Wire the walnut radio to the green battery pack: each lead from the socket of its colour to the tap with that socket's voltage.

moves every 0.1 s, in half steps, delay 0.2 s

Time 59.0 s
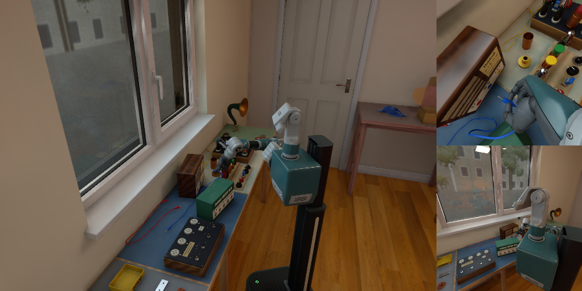C527 R496742640452576457498548587000t518536606i519555608m507545563r490542556l478541551e591712676

R446554505509508463500e376402527
R448558505507508465500e374408509
R466562505506506475500e407438498
R487566507503502486500e449470496
R499556510501500494500e478488496
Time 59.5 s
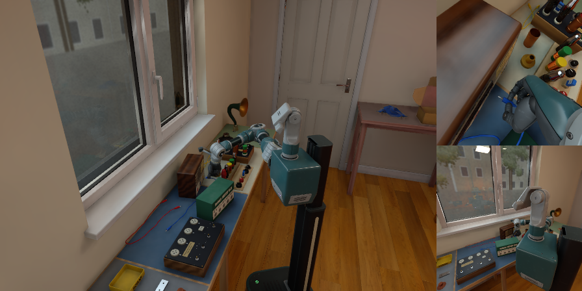C527 R485757641473589464516541590000t518536606i519555608m507545563r490542556l478541551e562691681

R497538510
R490520505
R486506501
R484498501
R484498503
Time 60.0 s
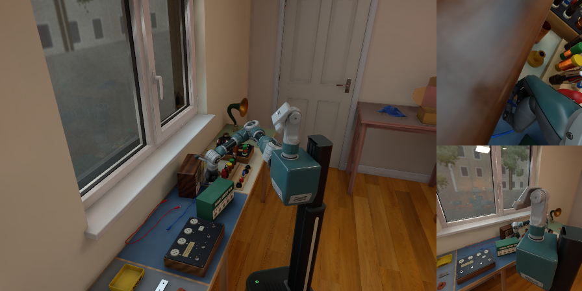C527 R482766643476590464517540590000t518536606i519555608m507545563r490542556l478541551e557689680

R486498503
R488498501
hold
hold
Rt504516491i504482484
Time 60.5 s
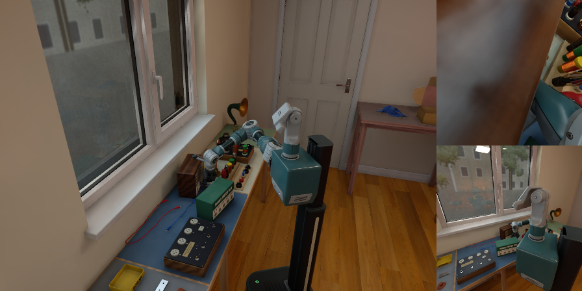C527 R480766644476590464518540590000t516536606i519555608m507545563r490542556l478541551e555688680

hold
hold
hold
hold
hold
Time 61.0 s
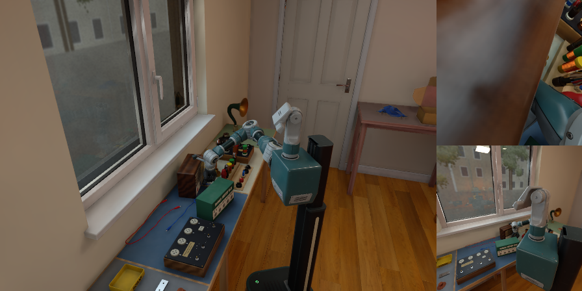C527 R480767644476590464518540590000t516536606i519555608m507545563r490542556l478541551e555688680

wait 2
R500496498
R508496495
R511494493
R509492493t503515493i504483487r500501499
R508494495t502510496i503487490m500501499l500501499
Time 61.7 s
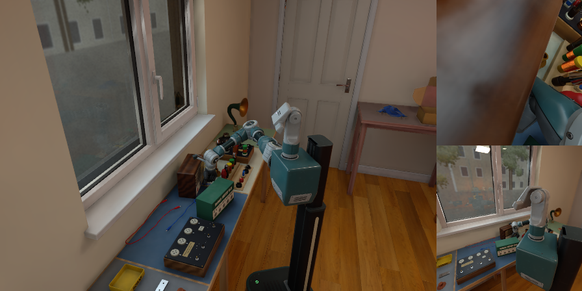C527 R481766644476590464517540590000t518536606i519555608m507545563r490542556l478541551e556689680

Rt501508497i502489491l500501500
Ri503489492
hold
hold
hold
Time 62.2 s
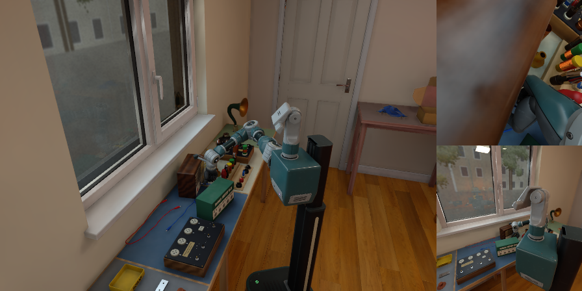C527 R482766643476590464517540590000t518535606i519555608m507546562r490543555l478542551e557689680

R496498500
R490498501
R486498501
R488498501
R492498501t501510496i503488491
R496498500t501512495i503486490
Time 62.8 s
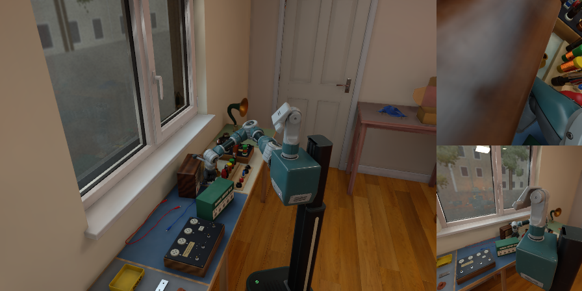C527 R480765644476590464517540590000t518535606i519555608m507546562r490543555l478542551e555688680

Rt502514493i504485488
Rt502515493i504483487
Rt503516492i504483486
R496498498t503517491i505482485
R486496497
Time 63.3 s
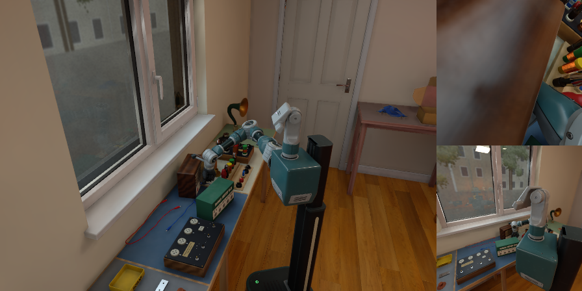C527 R479765644476590464517540590000t517535606i519555608m507546562r490543555l478542551e554688680

R478496498
R474496498
R474494498
Rt504518489i504483488
hold
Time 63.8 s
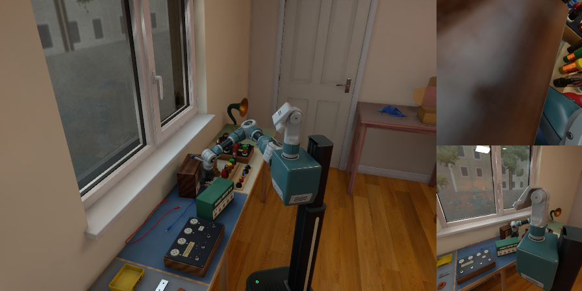C527 R477765644476590464518540590000t516536606i519555608m507546562r490543555l478542551e551687679

hold
hold
hold
hold
R498496498
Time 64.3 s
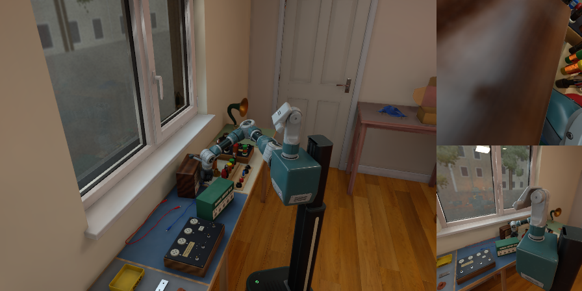C527 R475765644476590464518540590000t516536606i519555608m507546562r490543555l478542551e551687679

R502498500
R506498501
R506498501
hold
hold
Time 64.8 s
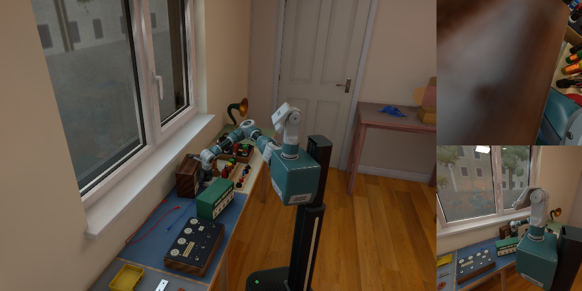C527 R475765644476590464517540590000t518536606i519555608m507546562r490543555l478542551e552687679

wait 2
Rt501514492i503486491
Rt500505497i501495497
Rt500499500i500501500
Rt500499500
Rt501498500i500502500
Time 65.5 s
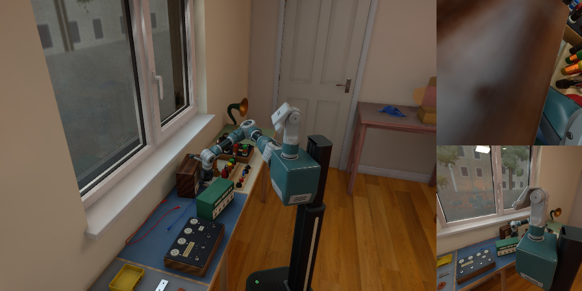C527 R476765644476590464517540590000t517535606i519555608m507546562r490543555l478542551e552688679

Rt500497501i499502500
Rt500494500i499507500m500499502r500499501l500499501
Rt500493500i499509499m500498506r500497503l501498503
Rt500496500i499507499m500498507r500499505l501498506
Rt500499500m500499507r500499504l501499503
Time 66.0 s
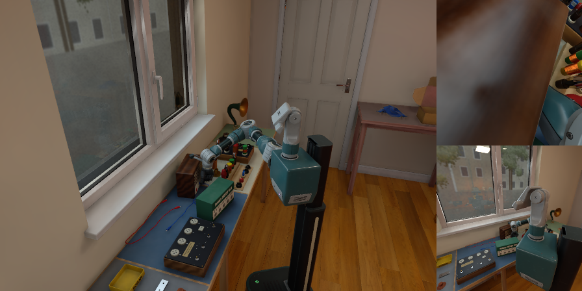C527 R476765644476590464517540590008t518530607i518561609m507545563r490543556l478542551e552688679

Rt500501500m499500506r500499506l501498503
R504498498r500499505l501498503
Rm500500503r500500504
R508488501r500500502
R510474505i500499500l500501501
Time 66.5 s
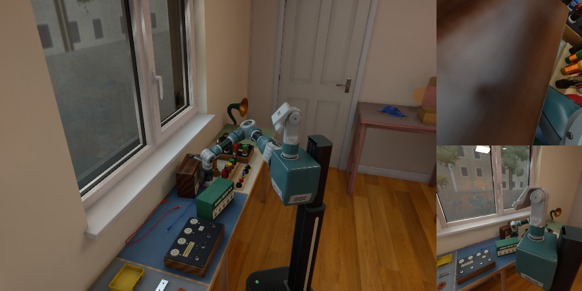C527 R476765644476590464517540590012t518528606i517566608m506543573r490540564l479538557e552688679

R516456497r500500501
R520444480l500501501
R520436452
R518434426
R509438403
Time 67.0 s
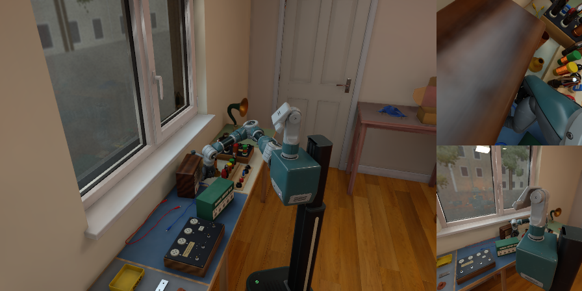C527 R480756642475590464517540590011t518528606i517566608m507543574r490540566l479539559e556688680

R502446389502496500500
R491458382504488502500
R481468381504482502500e399456451
R467480382508474501500e390452434
R453488382510466503500e391456421
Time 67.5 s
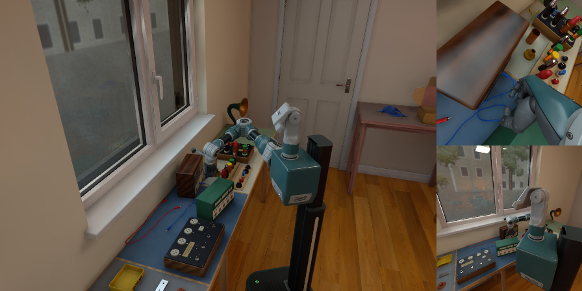C527 R480742616477591465512538592011t518528606i517566608m507543574r490540566l479539559e535680672

R447496380512460505500
R447496380512460505500
R447498380512460505500
R445498380512458505500
R446502386513458507500e438488395
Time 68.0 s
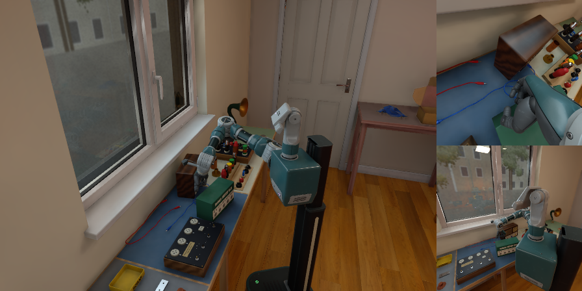C527 R468740584485594469481528594011t518528606i517566608m507543574r490540566l479539559e508671647

R447506396513458507500e453488406
R447518422513454509500e468502429
R443534451513448511500
R444552483513446515500
R446566507512446517500
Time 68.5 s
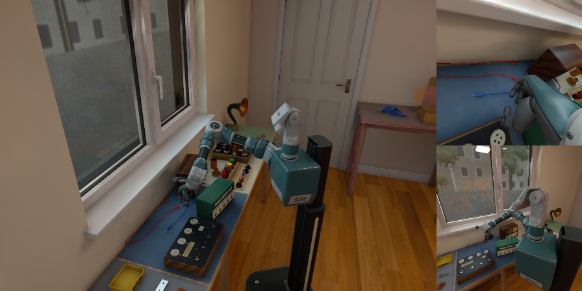C527 R453743558491597476444515581011t518528606i517566608m507543574r490540566l479539559e496670625

R455568516509452515500
R467562517507462511500
R481546512505478508500
R493530507502490504500
R498514502500496502500
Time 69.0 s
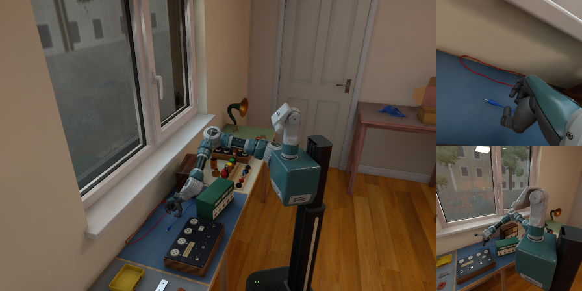C527 R441759559489597480415501552011t518528606i517566608m507543574r490540566l479539559e496678627

hold
hold
hold
R497504494
R493512487
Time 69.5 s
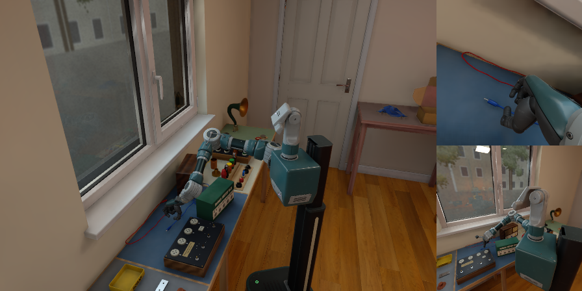C527 R440762560489597480413500550011t518528606i517566608m507543574r490540566l479539559e496679628

R488520477
R485528471
R488530473
R492530481
R497528490
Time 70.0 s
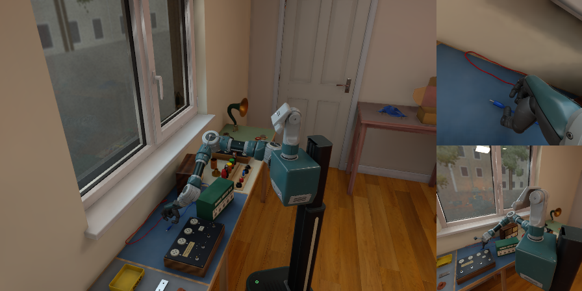C527 R437767555489597480413500550011t518528606i517566608m507543574r490540566l479539559e493683621

R500526498
R502520500
R502512500
hold
hold
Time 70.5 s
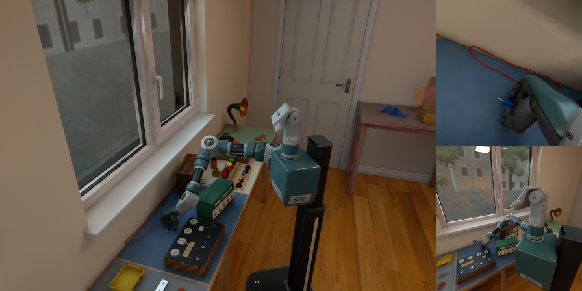C527 R436774554489597480413500550011t518528606i517566608m507543574r490540566l479539559e492687619

hold
Rt500505500i501495500
hold
Ri501495500
Ri500495500
Ri500495500
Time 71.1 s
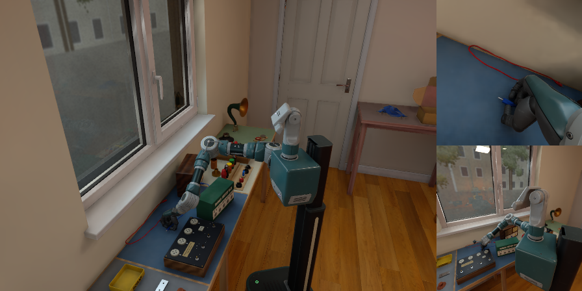C527 R436774554489597480413500550005t518532606i518561608m507543574r490540566l479539559e492687619

Rt500502500i501495500
Ri501495500
Rt500502498i500497498
Rt501509495i502491494m500500498r500500498l500500498
Rt502516490i503486489m500500497r500500497
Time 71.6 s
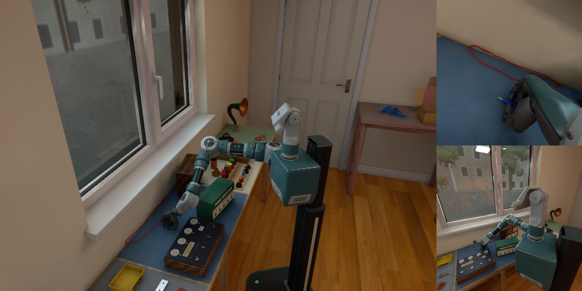C527 R436774554489597480413500550001t518533607i519556608m507543574r490540566l479539559e492687619

Rt502518490i503484489m500500497l501500497
Rt502518490i502483489m500500497r500500497
Rm500500497r500500497l501501498
Rt502516492i503485491m500500497r500500497l501500498
Rt502512494i502489493m500500497r500500497l500500498
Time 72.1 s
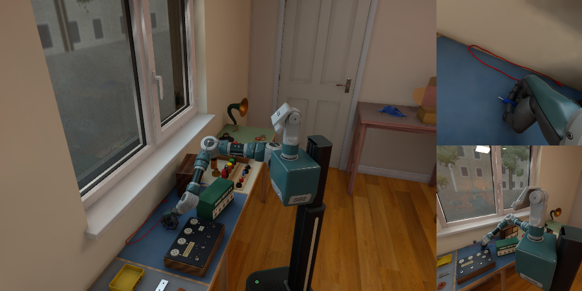C527 R436774554489597480413500550000t518535605i519554607m507543570r490540562l479540556e492687619

Rt502510495i502491494m500500497l500500498
Rm500500497r500501497l500500498
Rt501510495m500500497l500501498
hold
Rt502508496i496493496m500501498r499501498l500501499
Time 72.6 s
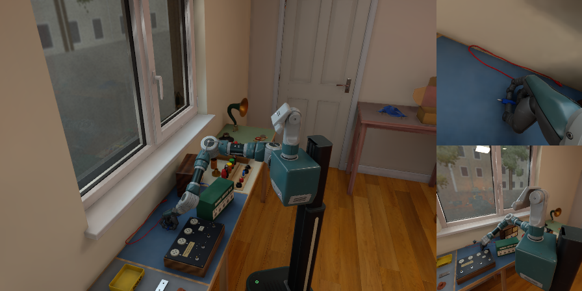C527 R436774554489597480413500550000t517535606i524554607m507543565r491541558l479540553e492687619

Rt503508496l500501499
Rm500501499r499501499
Rr500502499
hold
hold
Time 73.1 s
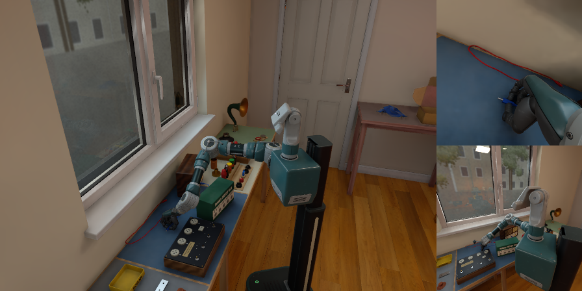C527 R436774554489597480413500550000t518535606i519555608m507545563r490542556l478542551e492687619

Rt501504498i500496498r500499500
Rt499500500i500499500
Rt500499500i500501500
Rt500499500
hold
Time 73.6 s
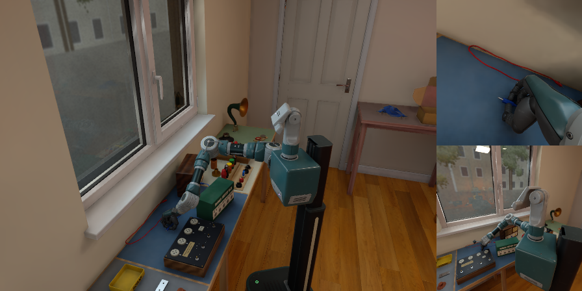C527 R436774554489597480413500550001t518534606i519556608m507545563r490542556l478542551e492687619

hold
hold
Rt500503499i500497499m500499511r500498510l501498508
Rt500507497i501494497m500499508r500499507l501498506
Rt501509496i502492495m500500503r500500502l500500502
Rm500500497l500500498
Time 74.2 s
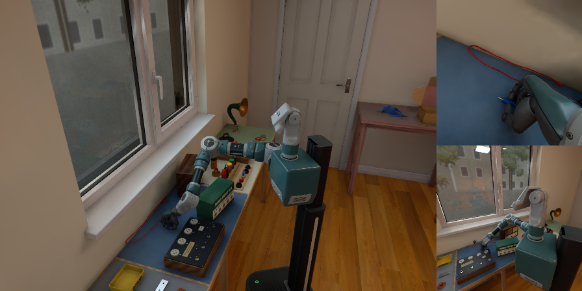C527 R436774554489597480413500550001t518534606i519556608m507543568r490540561l479540555e492687619

Rt501509497i501492496l500500498
Rt501509496m500500497r500501497l501501498
Rm500500497l501501498
Rm500500497r500501497l500501498
hold
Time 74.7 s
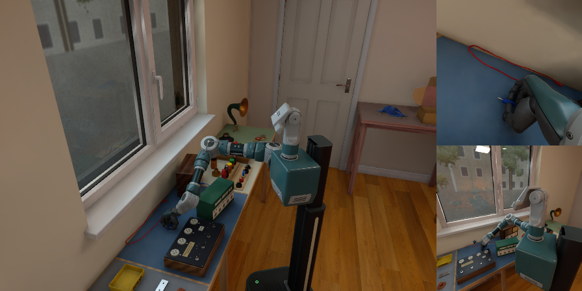C527 R436774554489597480413500550000t518535606i519556608m507544566r490542559l479541554e492687619

R502492498m500501498r499501498l500501498
R504482498
R508462499500504500500e503472506
R516440501498510500500
R530418499496518498500
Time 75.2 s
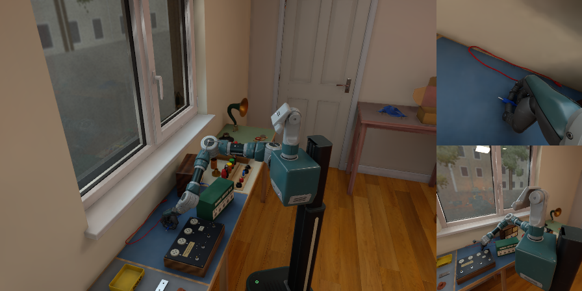C527 R437772554489597480414500550000t518536606i519556608m507544563r490543556l478542551e492684619

R546404500493528495500
R560398501491538493500t501510495i501490494m500501500
R572398502491546493500t502512494i502488493
R581404503491550493500t502514492i503486491
R587414502489552491500t502516491i503485490
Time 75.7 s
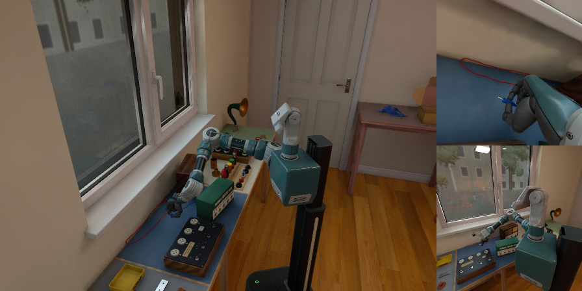C527 R447749554487597478428506569000t518536606i519555608m507545563r490543556l478542551e495672623

R595430504487552491500t502517490i504483489e510462501
R605450503487552493500t502518489i503483488e508470499
R617470504488552495500e506478495
R625488503488552497500i504483488e505472493
R625500503488552497500e503476488
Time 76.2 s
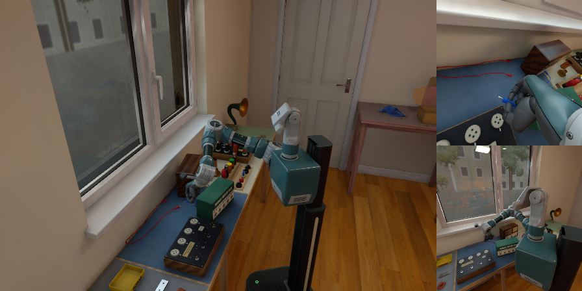C527 R471731556481595475467518593000t518536606i519555608m507545563r490543556l478542551e497663624

R621514503488552497500e498490482
R609532502486552499500
R595556504486554501500
R579580503488554501500
R562600500488552501500
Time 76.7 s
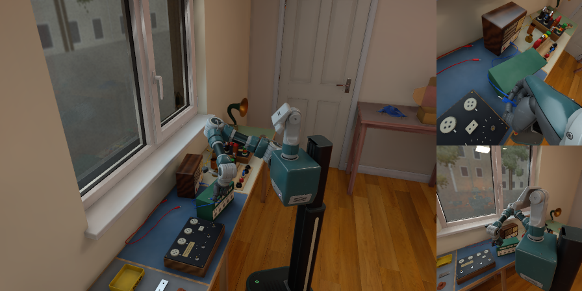C527 R500734558469592475511530595000t518536606i519555608m507545563r490543556l478542551e496662619

R546604500488546503500
R536594501490538503500e485578487
R526572502494528503500e491568493
R514548503496516502500
R506526501498508500500t502516491i504484489m500500499
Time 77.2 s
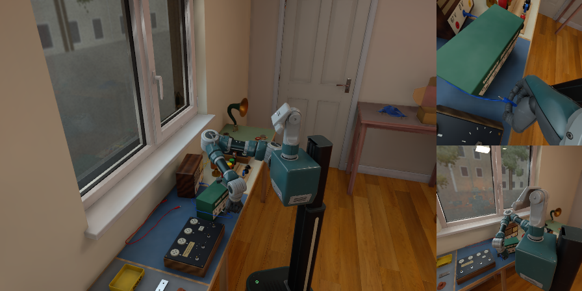C527 R513759559457589481547539579000t518536606i519555608m507545563r490543556l478542551e491681613

Rt501511494i502488492r500501499l500500499
Rt501507497i502492495
hold
hold
Rt501508496l500500501
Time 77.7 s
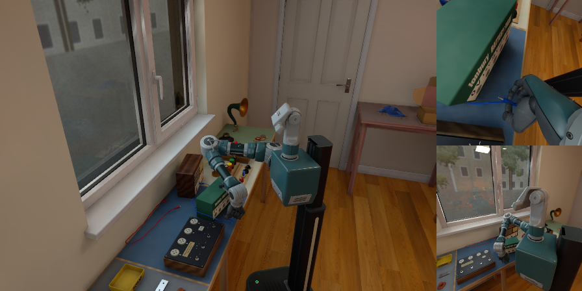C527 R514764559456588483551540576000t518536606i521555608m507545562r490543555l478542550e491684613

hold
R502500500
R494502505495500494500
R487506509491498489500
R475508516486498483500
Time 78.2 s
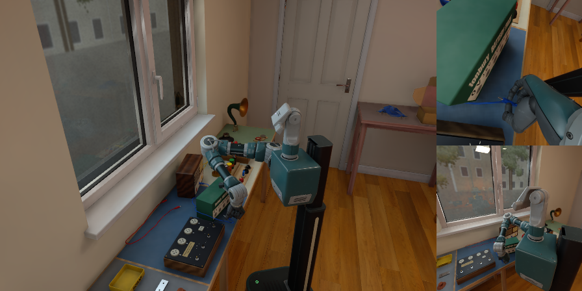C527 R514764559456588482551540576000t518536606i520555608m507545562r490543555l478542551e491684615

R470510519484498479500
R474508518486498483500
R479504514493498491500
R485500509
R487498507
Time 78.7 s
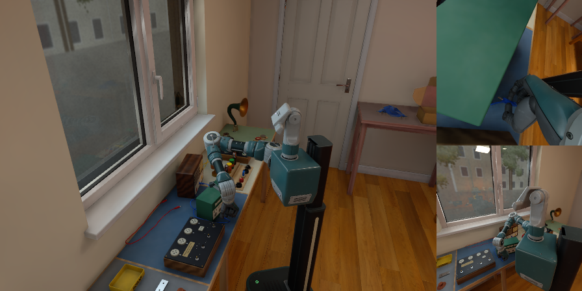C527 R507766563470591472556541572000t518536606i520555608m507545562r490543555l478542551e497685631

R487500507
R487500507
R491500507
R494498505
Rt502509496i501491494
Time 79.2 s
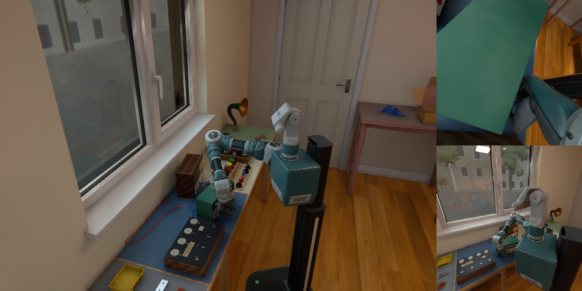C527 R503766566471591471556540572000t518536606i520555608m507545562r490543555l478542551e498684634

R498500500t502511495i501489493
Rt503512493i501487491
Rt503514492i501486490
R498500500t504517490i503483488
R490500503t504518489
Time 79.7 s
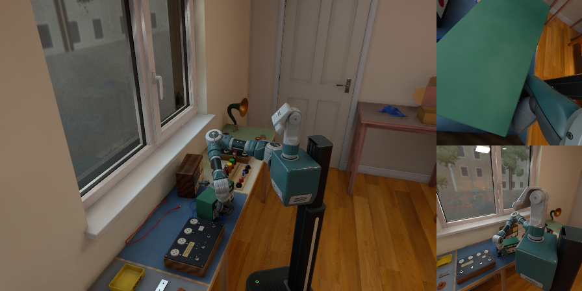C527 R503766566471591471556541572000t517536606i520555608m507545562r490543555l478542551e498684634

R483500508
R481502510i504483488
R481500510
R484500505
hold
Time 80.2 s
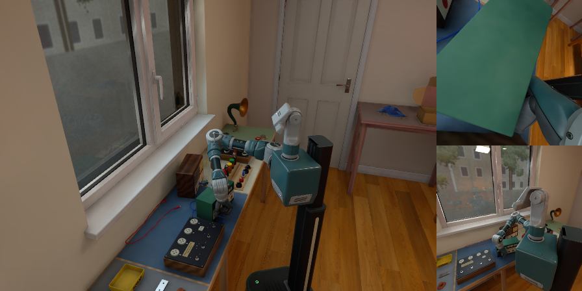C527 R500766567471591471556540572000t517536605i519555608m507545562r490543555l478542551e499684636

hold
hold
hold
hold
hold
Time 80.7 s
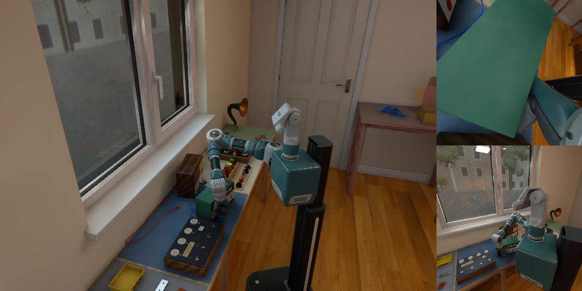C527 R499766568471591471556540572000t517536605i519555608m507545562r490543555l478542551e499684636

R502500498
R504500496
R506500495
Rt503517490
hold
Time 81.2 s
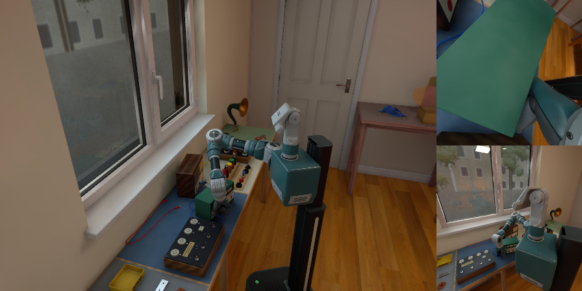C527 R499766568471591472556541572000t518536605i519555608m507545562r490543555l478542551e499684636

hold
Rt502509496i502491495
Rt501500500i500499500
Rt500499500i500501500
Rt500498500i500502500
Rt500498501i500502500
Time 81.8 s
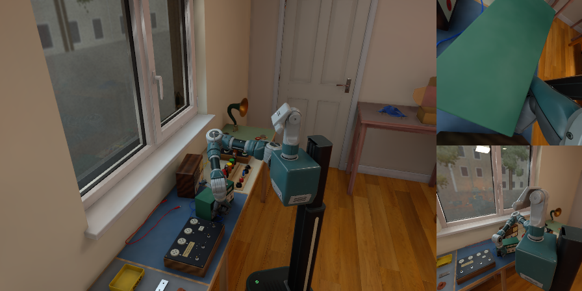C527 R499766568471591471556541572001t518535606i519556608m507545562r490543555l478542551e499684636

Rt500497502i499502500
Rt499492501i498509499m500499504r500498504l501498502
Rt499493501i498510499m500499506r500499503l500499502
Rt499497499i499506499r500498506l500499504
Ri500501500m499500506l501499503
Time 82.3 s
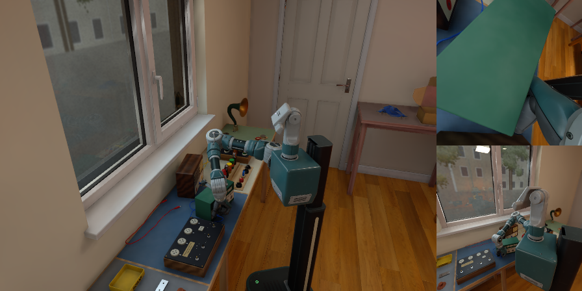C527 R499766567471591471556541572012t518528607i517565608m507544566r490542558l478541552e499684636

Rm499500506l502498504
R504498498t500501500m500499505r500500502l501499503
R506492499i500499500m500500502r500500502l501499503
R508482501m500500501r500500502l500500502
R512464505m500500501r500500502l500500502e507474513
